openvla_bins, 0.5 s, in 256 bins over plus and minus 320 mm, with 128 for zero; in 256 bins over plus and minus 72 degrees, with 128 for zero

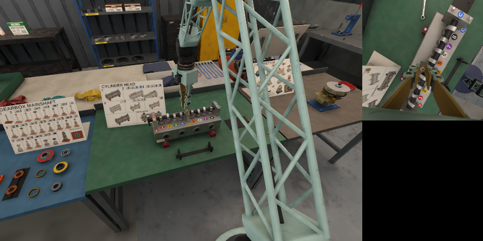R 24 -103 995, 0 73 68, 57 56 -60, 19. Base. Head -16 43. Camera 1621, 0 -73 -68

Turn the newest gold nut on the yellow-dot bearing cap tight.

128 128 128 128 85 87 0 128 128 128 128 128
